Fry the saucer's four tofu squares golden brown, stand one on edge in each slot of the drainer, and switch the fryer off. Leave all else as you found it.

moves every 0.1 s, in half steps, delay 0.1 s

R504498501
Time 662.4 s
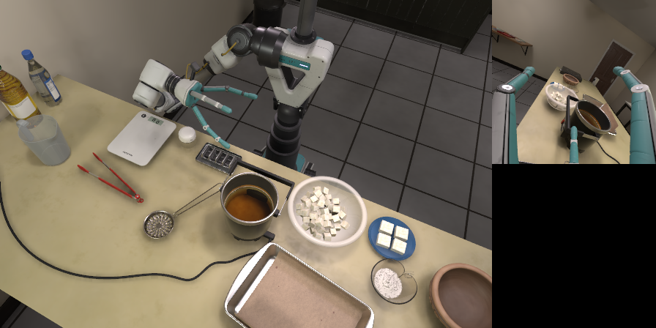C555 R500695423585507448448505415175t500404700i583548700m417548700e433762510

hold
R503496503500500503500
R504494504497500506500e485484511
R505490507495500512500e473468518
R506488511494500516500e463454526
R505486513494502522500e455440532
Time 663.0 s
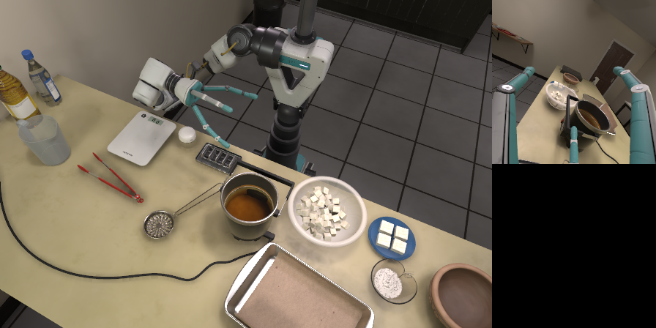C555 R500694423585510448448502415175t500404700i583548700m417548700e429758512

R506486514494502524500e448428539
R504486514493502526500e446414548
R501486517493502529500e446404559
R497486519492504530500e451396566
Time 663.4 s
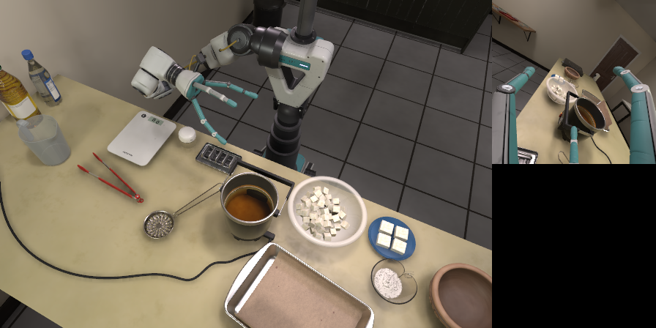C555 R500693425582520447448491415175t500404700i583548700m417548700e420743519

R494486519493506531500e457390574
R491488519493508531500e464386584
R485490519494510530500e476384589
R481490518494512527500e487388591
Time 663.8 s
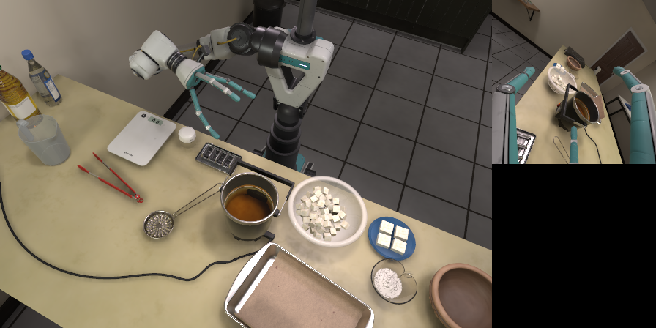C555 R498692428576532443447478418175t500404700i583548700m417548700e413723532

R477488517496512526500e496394594
R475488515494514524500e507398590
R475488515495514523500e513410587
R475488513497514519500e518420581
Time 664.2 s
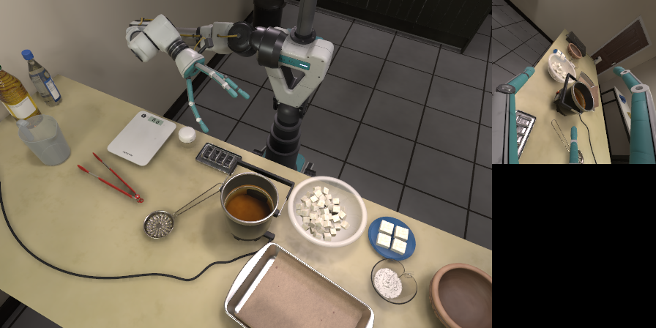C555 R493691431565541436446467423175t500404700i583548700m417548700e413706546

R478488512497512516500e521428573
R481488509498510511500e521440563
R486490506498508509500e521452554
R492490503499506507500e516464542
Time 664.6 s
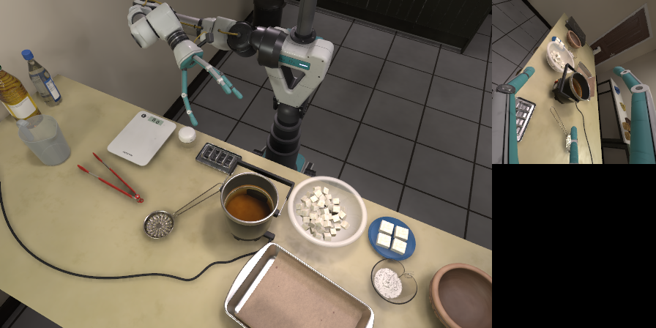C555 R488690433557546431444460427175t500404700i583548700m417548700e416696556

R497494500e511476524
Re506486514
hold
hold
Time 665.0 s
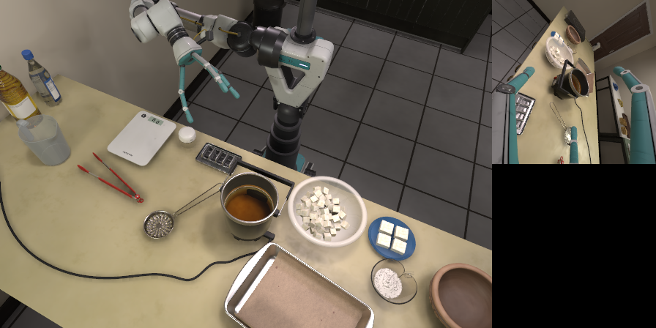C555 R486690434554547430443459429175t500404700i583548700m417548700e417694559

hold
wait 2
B500497500
B501489499
B502477497
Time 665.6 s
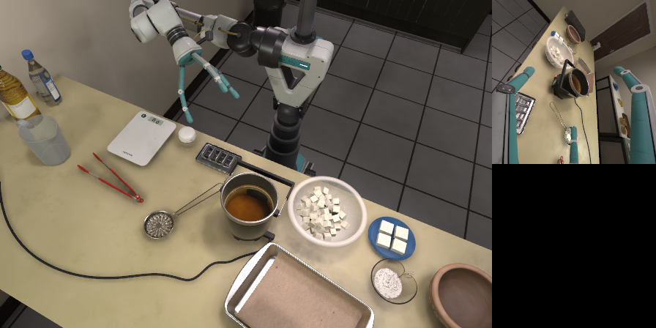C555 R486690434554547430443459429175t500404700i583548700m417548700e415694560

B503464496
B504454495
B505448494
B505444494
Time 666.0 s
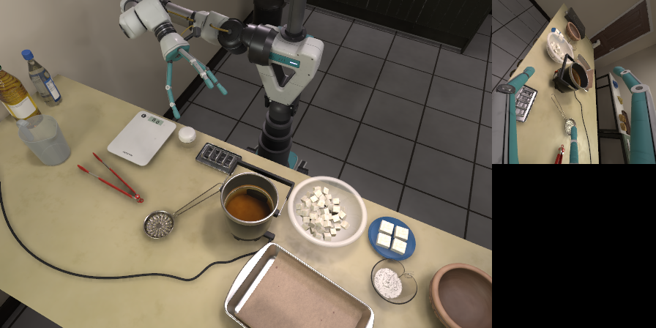C555 R470689439553547429442459429175t500404700i583548700m417548700e399693569

B505443494
B505445493
B505449493
B504455495
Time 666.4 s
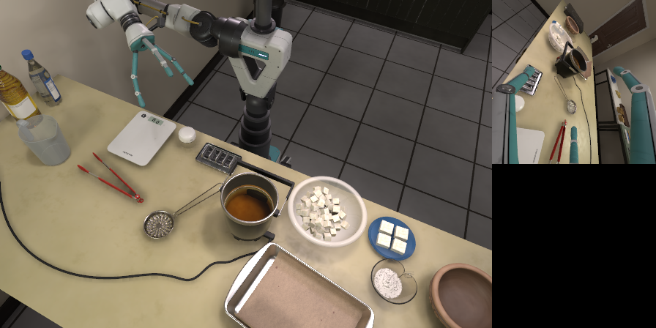C555 R442690450552546428441459431175t500404700i583548700m417548700e377693579

B503464496
B502475497
B501487498
hold
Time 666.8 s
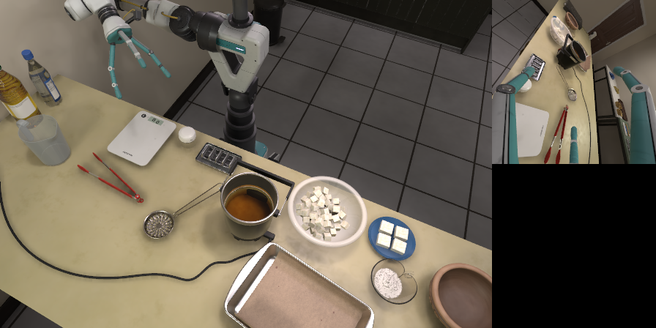C555 R427690457551546427440459432175t500404700i583548700m417548700e365695583

R519490485
R518490484500500500500e502496507
R511490485e503498506
R502490491499500499500e505490510
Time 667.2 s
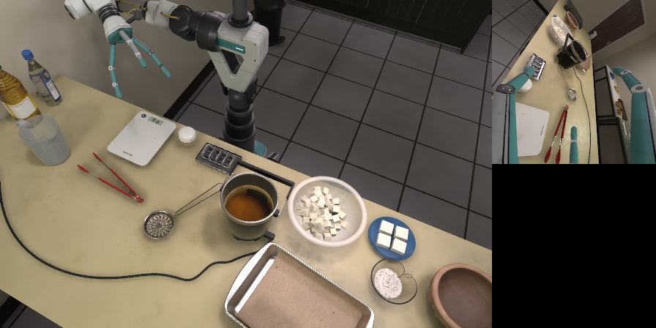C555 R430690455551546427440459432175t500404700i583548700m417548700e365697581

hold
R500494500
hold
R503498500501500501500
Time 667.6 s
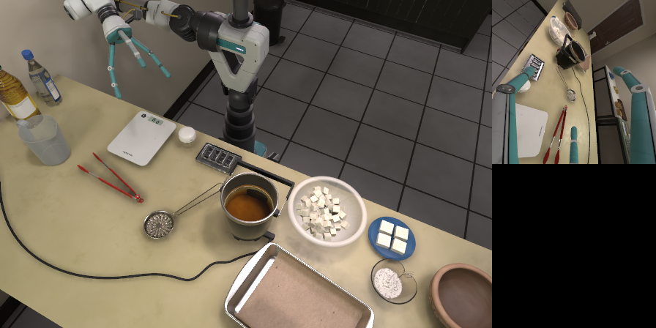C555 R429689455551546427440459432175t500404700i583548700m417548700e365695583

R504498498
R504498498
hold
R506494497
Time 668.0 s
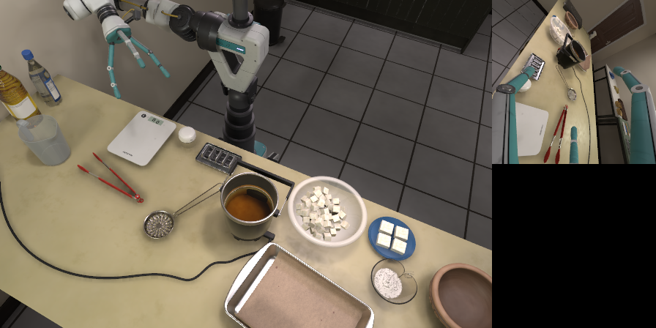C555 R429690456551546427440459432175t500404700i583548700m417548700e365695583

R503494494
R495496487501500499500
R488498484501500496500
R477500474504500493500
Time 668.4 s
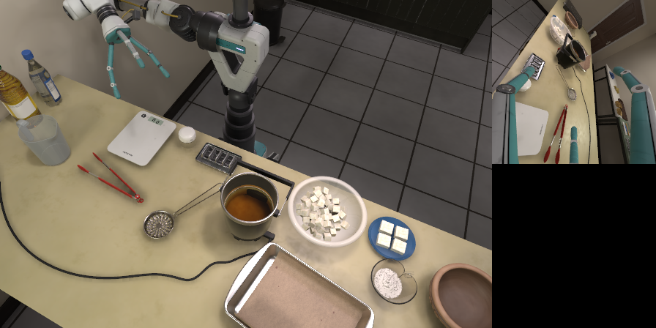C555 R428690455551546427439459432175t500404700i583548700m417548700e364696581

R468504463505500491500e486528471
R462510452507500490500e481534453
R460518442509500490500e482530443
R463526434514498488500e479536427
